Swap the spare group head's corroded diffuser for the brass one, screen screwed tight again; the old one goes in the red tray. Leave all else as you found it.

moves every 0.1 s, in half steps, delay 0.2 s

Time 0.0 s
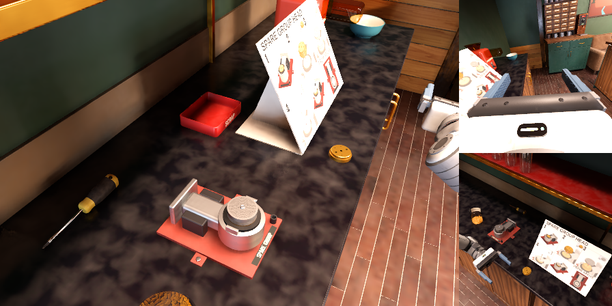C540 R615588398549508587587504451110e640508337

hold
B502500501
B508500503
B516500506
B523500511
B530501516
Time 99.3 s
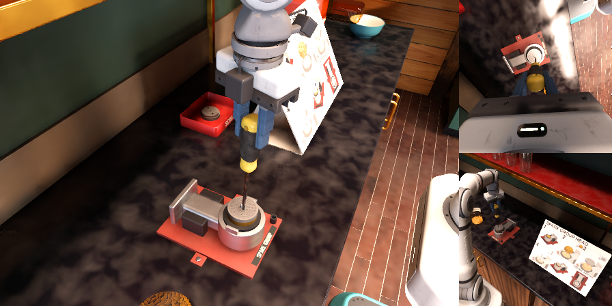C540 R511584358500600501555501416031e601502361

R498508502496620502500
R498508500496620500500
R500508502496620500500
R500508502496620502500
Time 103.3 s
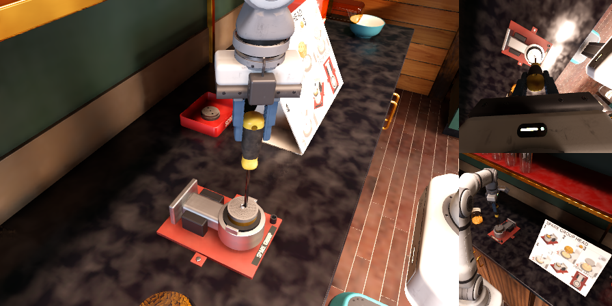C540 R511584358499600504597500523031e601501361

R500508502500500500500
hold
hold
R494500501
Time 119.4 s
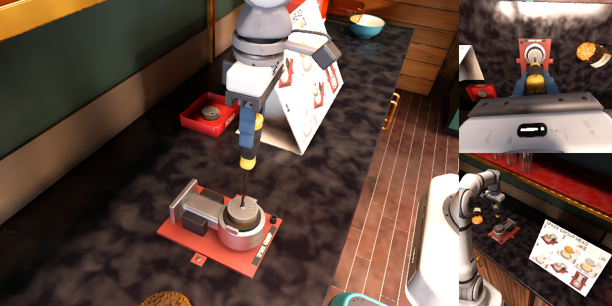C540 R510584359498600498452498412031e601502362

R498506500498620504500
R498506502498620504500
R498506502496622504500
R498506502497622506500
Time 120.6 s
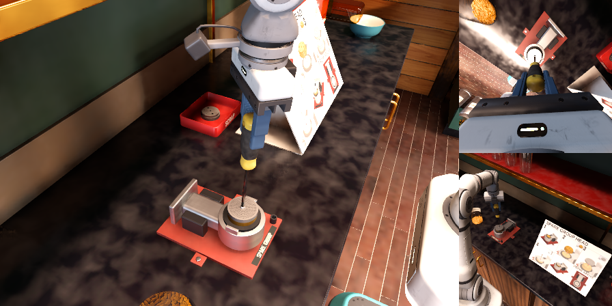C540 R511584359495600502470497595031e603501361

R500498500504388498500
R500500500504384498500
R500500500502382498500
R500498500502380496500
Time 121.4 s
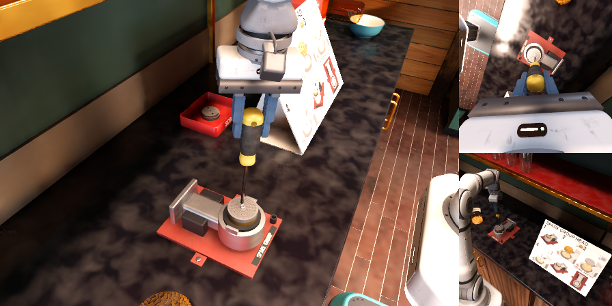C540 R510583359495600499403495478031e603501362

R498500500504382498500
R500500500504382496500
R502498500504380496500
R500498500504380498500
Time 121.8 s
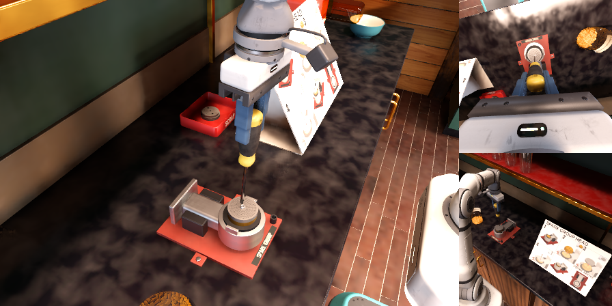C540 R510583359498600499462498408031e602501362

R500500500504382498500
R500500500504382496500
R500500498504382496500
R500498498504382498500
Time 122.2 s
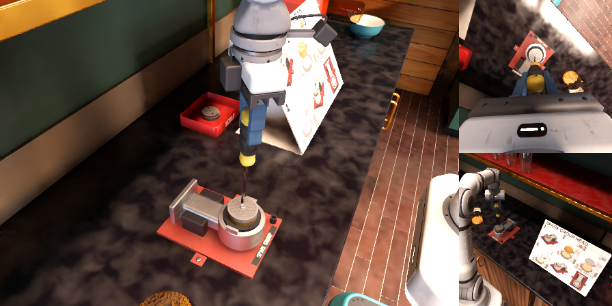C540 R510583359500600500535500406031e601502362

R502498500502382498500
R502500500502382498500
R500502500504380498500
R500504498504388498500
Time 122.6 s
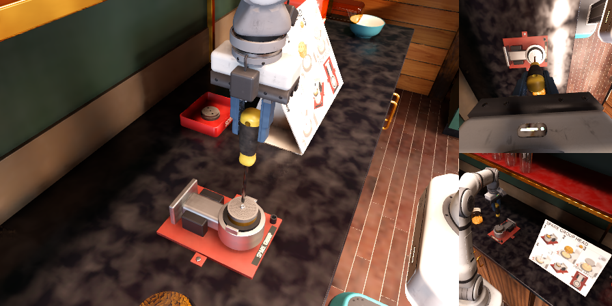C540 R510583359500600502594501465031e600502361

R500508500502430498500
R500514502502472500500
hold
hold
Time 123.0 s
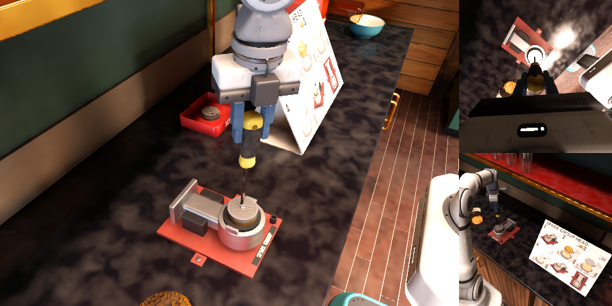C540 R510584359499600504596500527031e601502361

hold
R500504498
R502498496500502500500
hold
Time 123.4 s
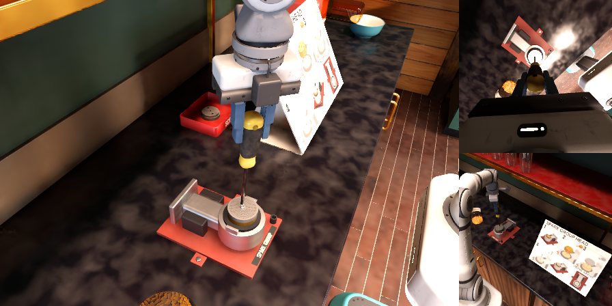C540 R510584359498600504596500529031e601502361

R502502498
R500506500
R500510500
hold
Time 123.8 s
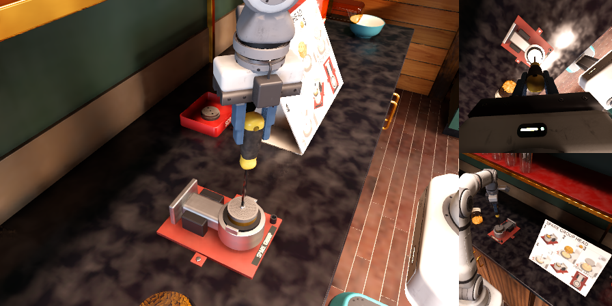C540 R511584358498600504596500528031e601502361

hold
hold
R498506502500548500500
R498506504498594500500
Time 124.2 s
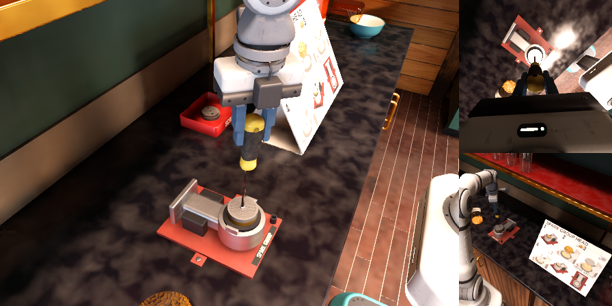C540 R511585358498600504596501528031e601501361

R498506504496618502500
R498506504498620502500
R500506502498620502500
R500506502498620502500
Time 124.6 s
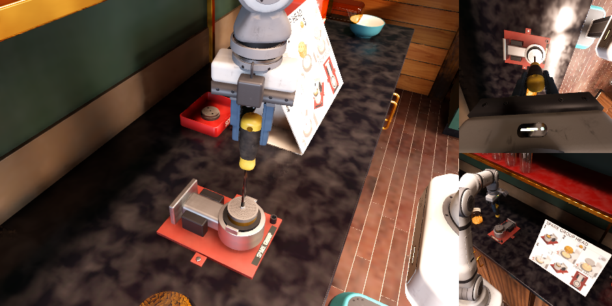C540 R510585358500600502594501465031e600502361

R500506502498620502500
R500506502496620502500
R500506502496620502500
R500506502496620502500
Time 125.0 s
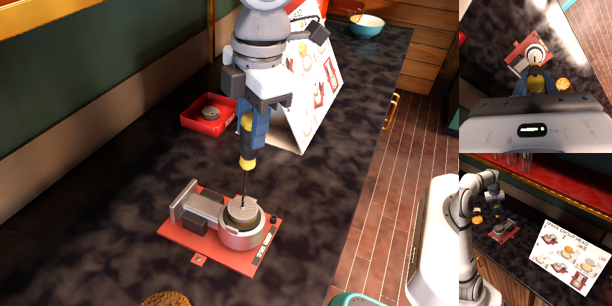C540 R510585359499600500536500407031e600502362

R500506500498620502500
R500506500498622502500
R500506500496622502500
R500506502496620502500
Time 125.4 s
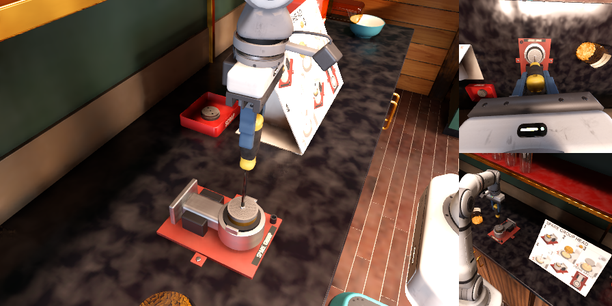C540 R511585359497600499444497418031e602501362

R500506500496620502500
R500506500498620504500
R500506500498620504500
R500506500496620504500
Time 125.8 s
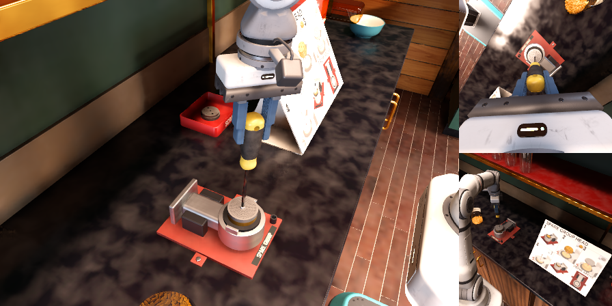C540 R511585359495600499403495478031e603501362

R498506500496620502500
R498506500498620502500
R498506500498620504500
R498504500498614504500
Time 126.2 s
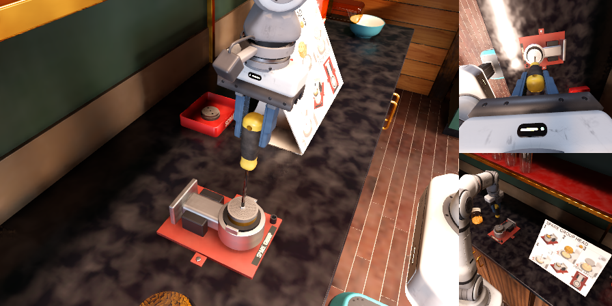C540 R511585359494600501420495559031e604501362

R498496500500574502500
R498488500502522500500
R500488502502458500500
R502492502502410500500
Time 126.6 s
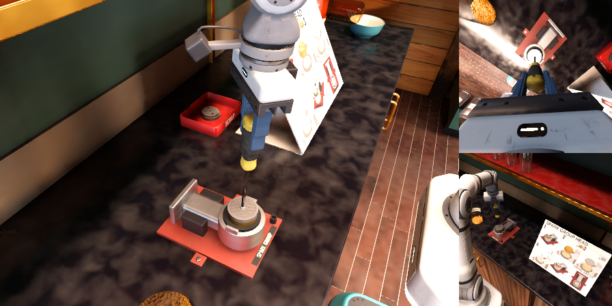C540 R511584358495600503471495595031e603501361

R500498502502386498500
R498500500504382498500
R500500500504382498500
R502498500504382498500
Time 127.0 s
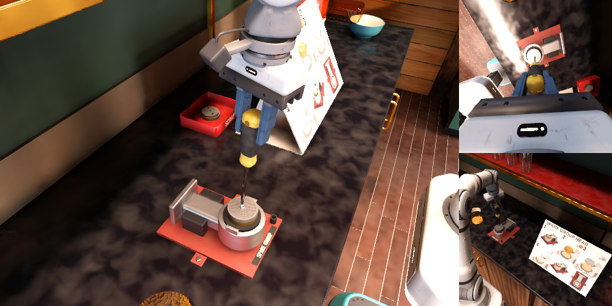C540 R511583359494600501414494550031e604501362

R500498500504382496500
R498500500504382496500
R498500500502382496500
R500500502502382498500
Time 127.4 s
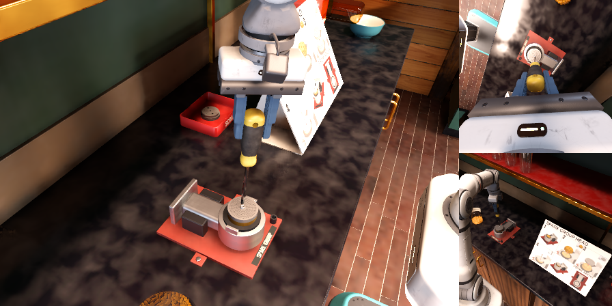C540 R511583359495600500402495478031e604501362

R500498502504382498500
R500500500504380498500
R498500498504380496500
R500500500504382496500
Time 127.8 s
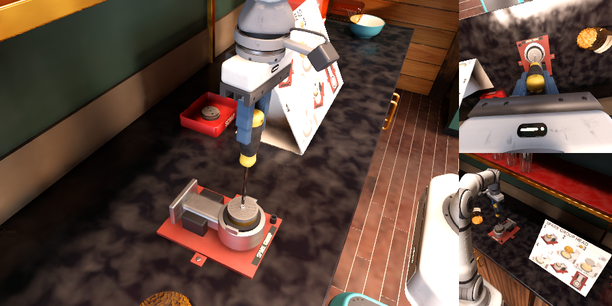C540 R510583359498600498462498408031e602501362

R500498500504382498500
R500498498504382498500
R500498498504382498500
R500500498504380498500
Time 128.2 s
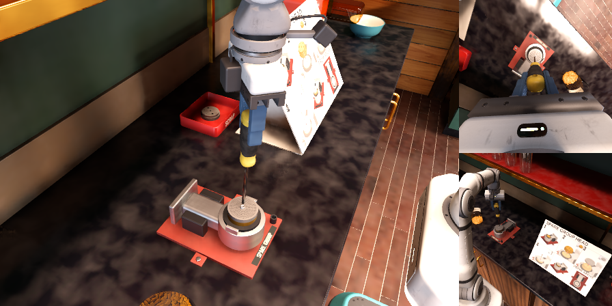C540 R510583359500600501545500411031e600502362

R500500500504380498500
R502500500504382498500
R500500498504382496500
R500502498504390496500
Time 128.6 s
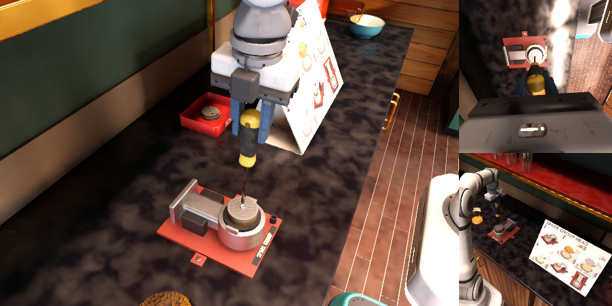C540 R510583359500600503597501476031e601502361

R500510500502430498500
R502514502500472500500
R502510502
R500512500
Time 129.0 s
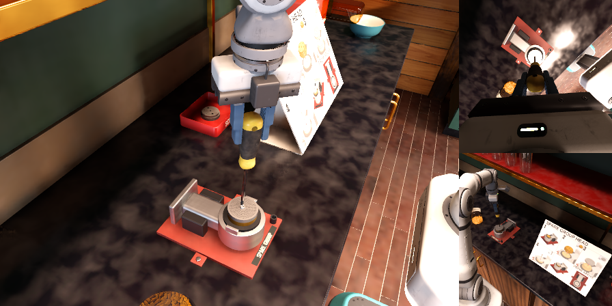C540 R510584358498600505596500528031e601502361

hold
hold
R502504500
R502498498
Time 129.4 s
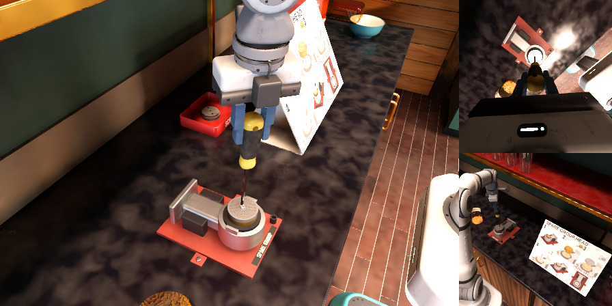C540 R510584358498600505596500529031e601502361

hold
R502502498
R502506500
R500510500
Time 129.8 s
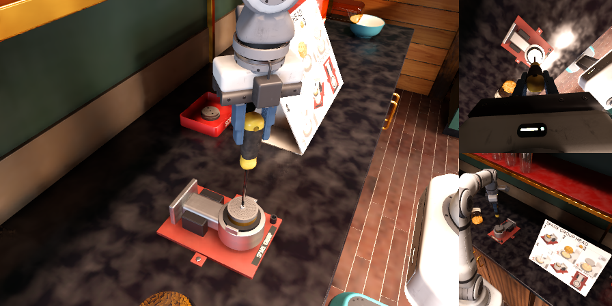C540 R511584358499600505596500528031e601502361

hold
hold
hold
R500506502498544500500
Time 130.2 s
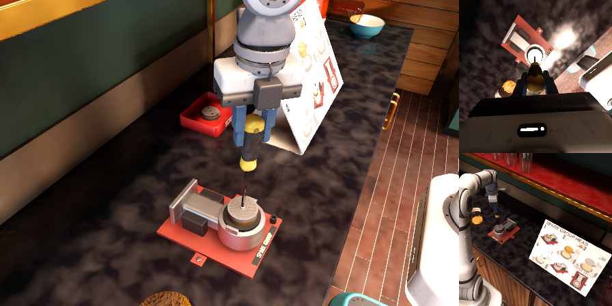C540 R511585358498600504596501528031e601502361

R498506502498586500500
R498506502498606500500
R498506502498610502500
R500506502496610502500
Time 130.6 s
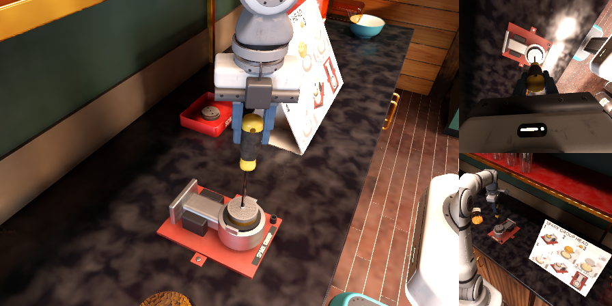C540 R510585358500600503598501481031e600502361

R500506504496610502500
R500506502496610502500
R500506502498610502500
R502506500498610502500
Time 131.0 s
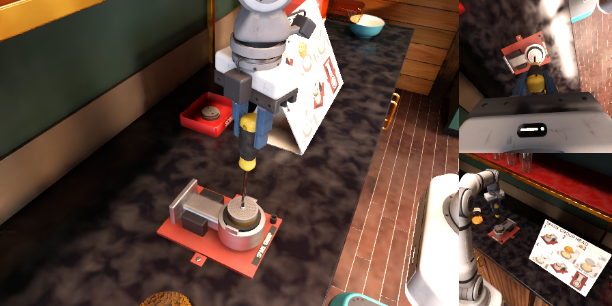C540 R510585358500600501564501423031e600502361

R500506502496610500500
R500506502496610500500
R502506500496610502500
R502506500498610502500
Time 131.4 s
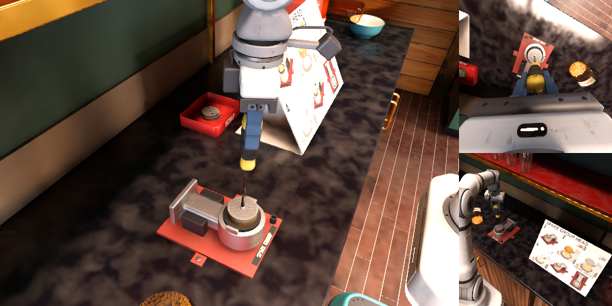C540 R510585359498600499491499400031e601502362

R502506500496610502500
R500506500496610502500
R500506500496612502500
R502506498496612502500
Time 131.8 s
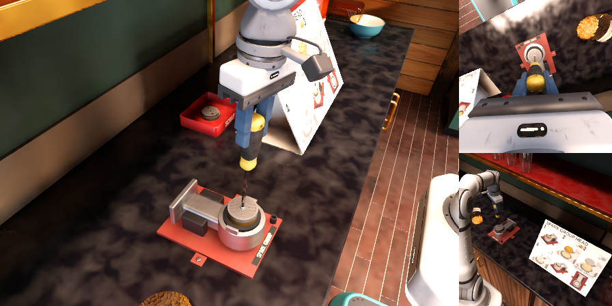C540 R511585359496600499418496443031e603501362

R500506498496606502500
R500506500496570502500
hold
hold
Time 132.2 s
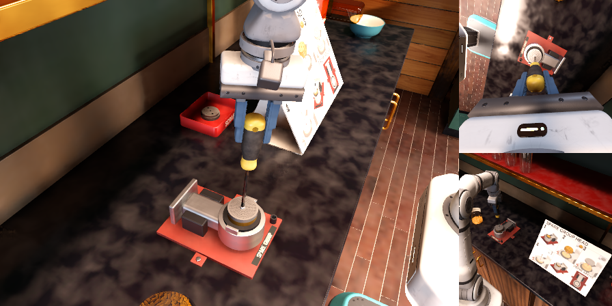C540 R511585359494600500400494506031e604501362

hold
R498506498498552500500
R498506498496590502500
R500506498498572502500
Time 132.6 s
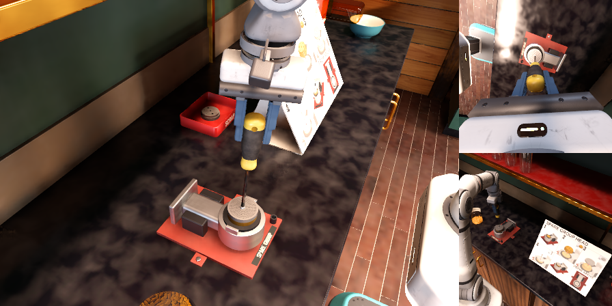C540 R511585359494600500402494519031e604501362

R500506500498532502500
R498506500
hold
R498504500
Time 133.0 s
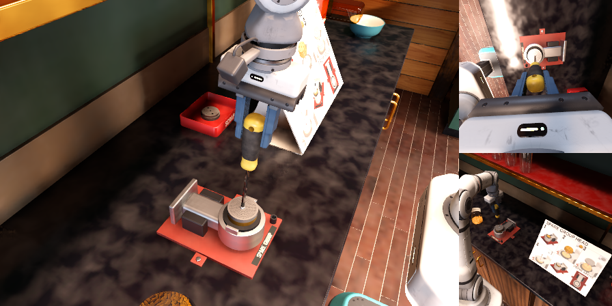C540 R511585359494600501412494547032e604501362

R498492500
R498476502498506502500
R499452514485504509500
R500434524468502517500
R492446517453500530500
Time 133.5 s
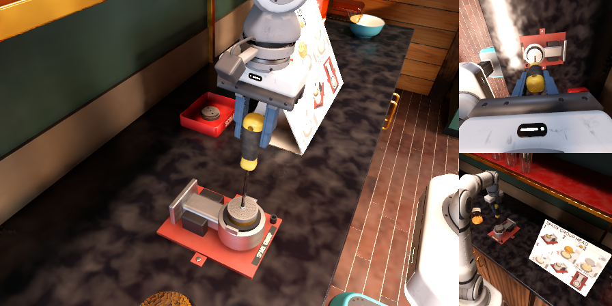C540 R511585359495600501412495548032e604501362

R470494497446502539500
R448524481451510546500
R444534478462516545500
R427544485477514534500
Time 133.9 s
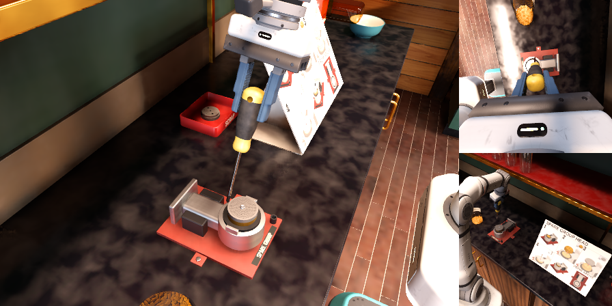C540 R508576361475593472414492551032e612499365

R400552494488508523500
R383558501492506515500
R385558505495506512500
R388554511493506507500
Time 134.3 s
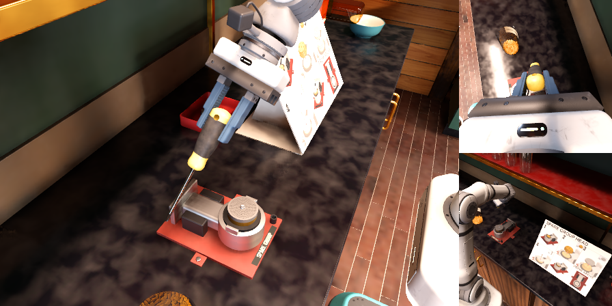C540 R492584359450577459423482561032e605501368

R384554517492506503500
R379552524488506497500
R379548528487504493500
R378546532485504490500
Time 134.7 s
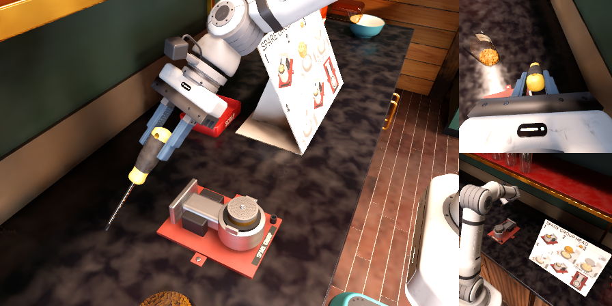C540 R465597363444572458427482566032e576514373

R382550533485504489500
R407560527487504489500
R438570516489502491500
R471562507495502493500
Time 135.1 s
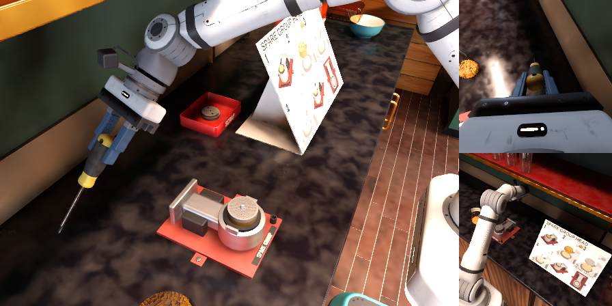C540 R441606370448571452428494569032e555535380

R491550505496500496500
R506546517498494500500
R513552533496488504500
R508566547496480504500
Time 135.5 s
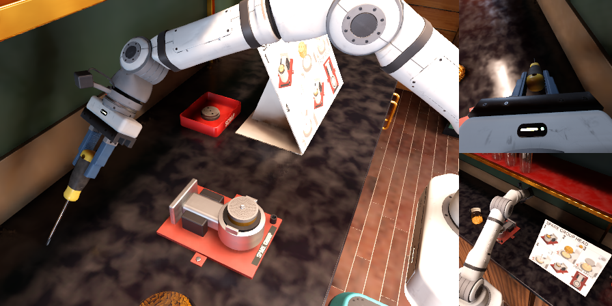C540 R435617372451571449428500570032e549544382

R499572550496476504500
R492576545496474504500
R490576539496476504500
R493570527498484502500
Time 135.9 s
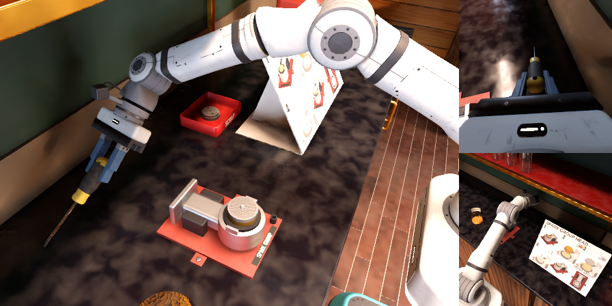C540 R436629381455567440420500560032e545555390

R499556514498492500500
R499536506
R500520502
R500510502
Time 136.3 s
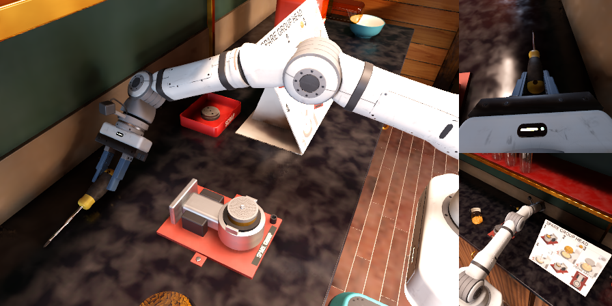C540 R435644387462563433413500549032e540577396

hold
hold
R500504500504498498516
hold
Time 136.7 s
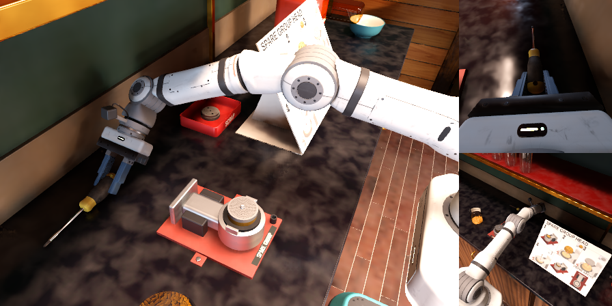C540 R435645387462563432413500549031e540578396

hold
hold
R502500498500500500500
hold
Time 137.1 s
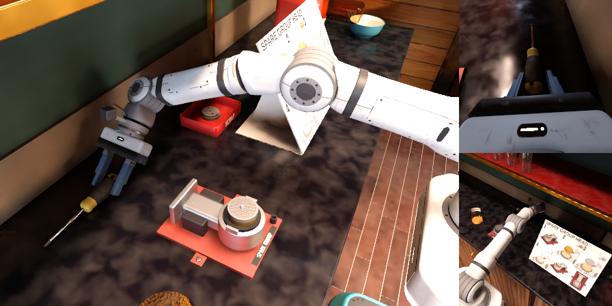C540 R435645388463564433413500548047e539578396

hold
hold
R502474502
R507448507
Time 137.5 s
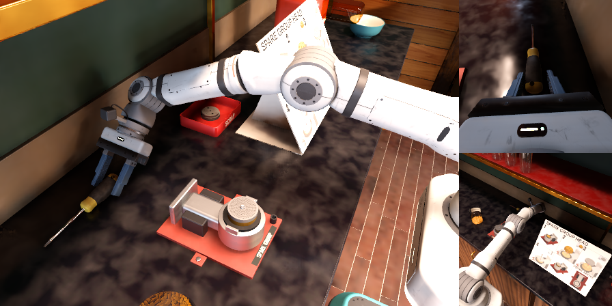C540 R435645387463564433413500548047e539578396

R523430516
R536432524
R545432529
R549434529
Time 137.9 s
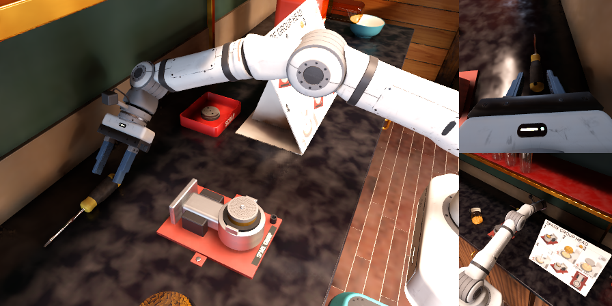C540 R438635390463564433413500549047e541571397

R548440527
R540450522
R529464515
R519476512
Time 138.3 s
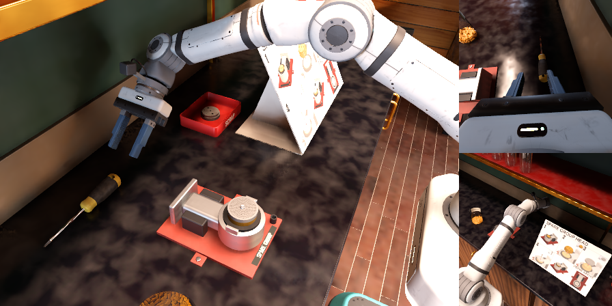C540 R448622395462564433413500549047e549554399

R512488505
hold
hold
hold
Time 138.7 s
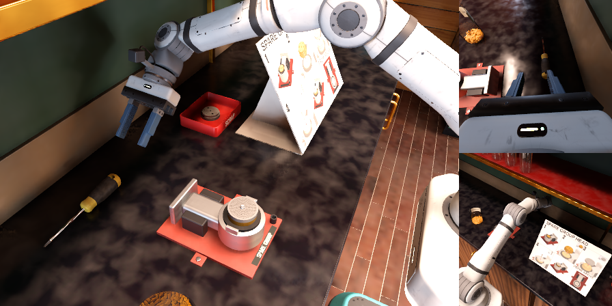C540 R451618397463564433413500549047e552548399

R500500500
hold
hold
hold
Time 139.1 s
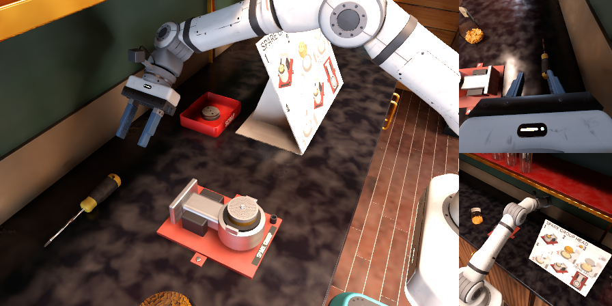C540 R451618397463564433413500548047e552548399

hold
hold
hold
hold
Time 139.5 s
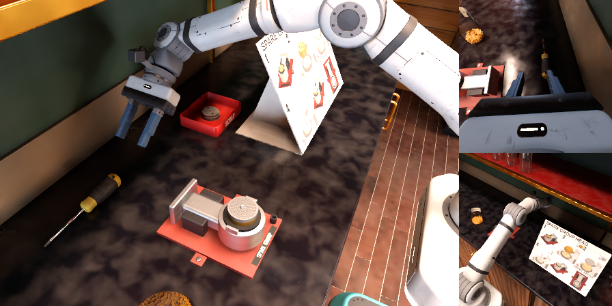C540 R451618397463564433413500548047e552548399

done
